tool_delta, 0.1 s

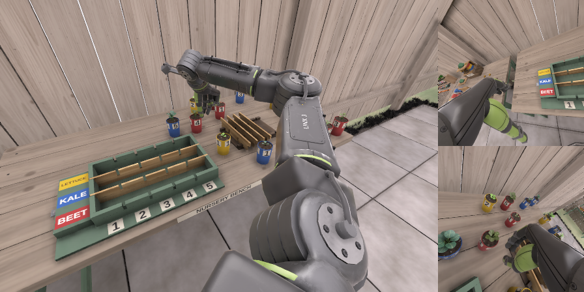R -57 355 664, -4 100 -2, 40 4 92, 15, tips 15 32 125, 23 62 126, 6 62 125, -10 40 66, -22 39 60. L -331 163 147, 0 100 0, 86 0 -52, 96, tips 15 12 123, 21 -106 124, 4 -106 125, -13 -107 122, -28 -104 102. Base. Head -59 38. Camera 1287, 0 61 79, 100 0 0

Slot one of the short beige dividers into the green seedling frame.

R475540498501500519499t500500500i500500500m500500500r500500500l501500500 L500500500 B500500500
